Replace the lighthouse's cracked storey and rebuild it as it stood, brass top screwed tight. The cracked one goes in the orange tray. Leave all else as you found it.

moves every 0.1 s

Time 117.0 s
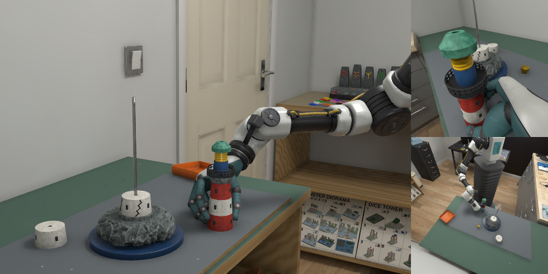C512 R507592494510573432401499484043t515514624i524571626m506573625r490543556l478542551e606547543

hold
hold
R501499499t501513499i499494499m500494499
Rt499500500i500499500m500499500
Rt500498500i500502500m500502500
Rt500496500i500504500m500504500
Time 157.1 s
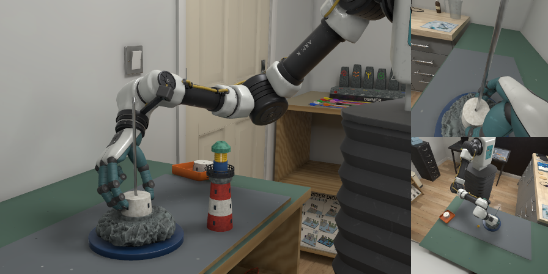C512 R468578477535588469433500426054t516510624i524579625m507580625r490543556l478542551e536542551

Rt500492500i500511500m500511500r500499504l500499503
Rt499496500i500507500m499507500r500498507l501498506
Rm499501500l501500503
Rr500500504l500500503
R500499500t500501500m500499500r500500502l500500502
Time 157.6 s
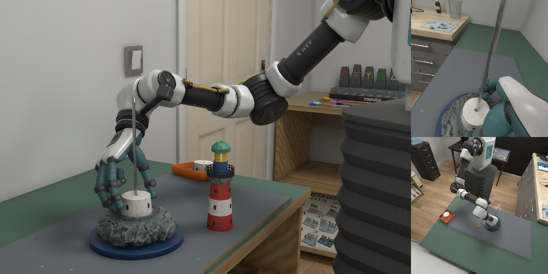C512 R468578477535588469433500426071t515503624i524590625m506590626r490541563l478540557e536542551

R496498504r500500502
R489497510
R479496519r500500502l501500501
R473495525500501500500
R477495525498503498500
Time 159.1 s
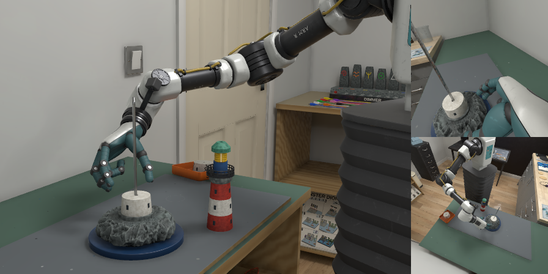C512 R463575495536570439414500450070t515504624i524589625m506589626r490541566l479539560e536522573

hold
B499503496
B497512485
B495525469
B493537455
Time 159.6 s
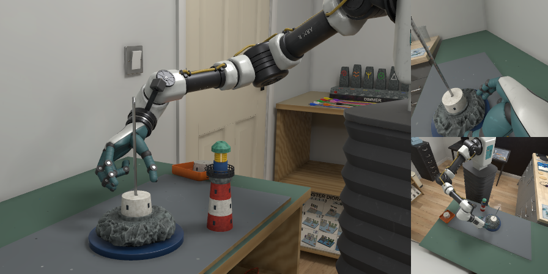C512 R466575499534570437412501453070t515504624i524589625m506589626r490541566l479539560e544522573

B491547443
B490554435
B491555432
B491553435
B492546443
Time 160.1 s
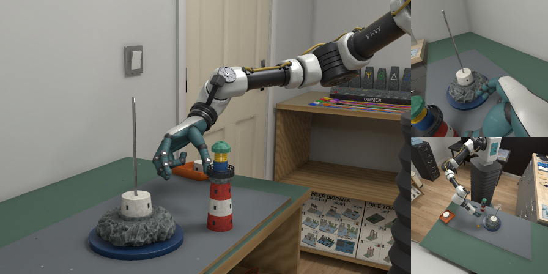C512 R494574510518571432403500474070t515504624i524589625m506589626r490541566l479539560e584522567

B493537454
B495525468
B498512486
hold
hold
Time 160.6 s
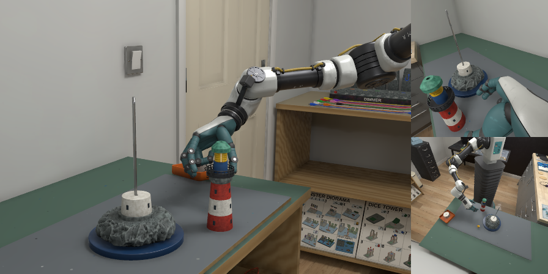C512 R505574514511570430401500484070t515504624i524589625m506589626r490541566l479539560e601523560

hold
hold
hold
hold
hold
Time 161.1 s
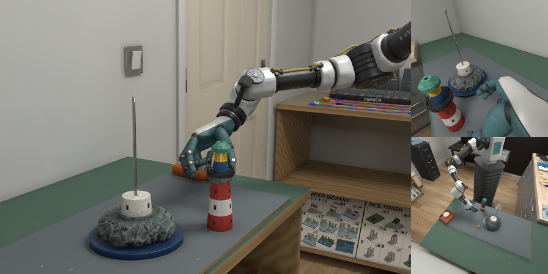C512 R505574514512571430401500483070t515504624i524589625m506589626r490541566l479539560e601522561

hold
R500506500
R500514500
R500525500
R500532501
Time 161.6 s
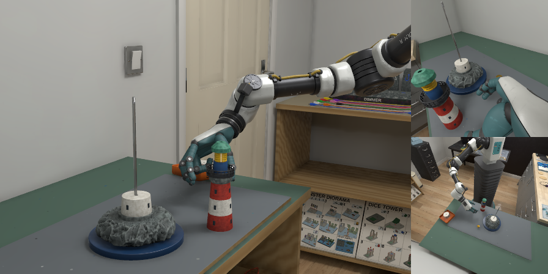C512 R504580514512570430401500483070t515504624i524589625m506589626r490541566l479539560e601528558

R500529500
R501520500
R501509500501501500500
hold
hold
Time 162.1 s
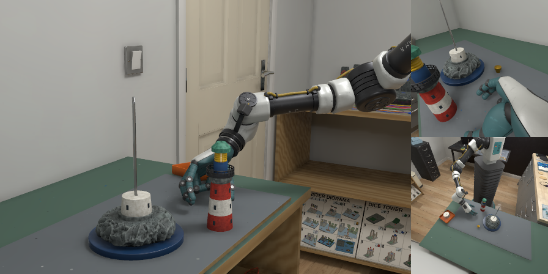C512 R504590515511571430401500484070t515504624i524589625m506589626r490541566l479539560e600534552

hold
R502499490
R503501480
R505502469
R506503464
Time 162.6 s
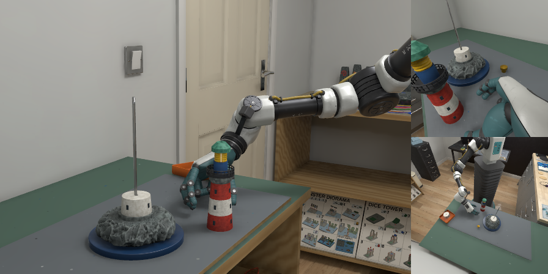C512 R505591508511571430401500484070t515504624i524589625m506589626r490541566l479539560e602538550

R506503466
R505503472
R504502478
R503501483
R502500490
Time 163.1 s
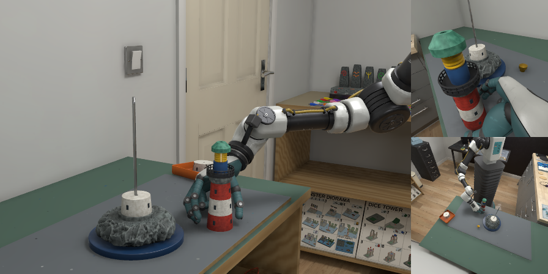C512 R508593495511571430401500484070t515504624i524589625m506589626r490541566l479539560e605545543

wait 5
R500499499
hold
hold
hold
R501498499500500501500t500505500i500495500m500495500
hold
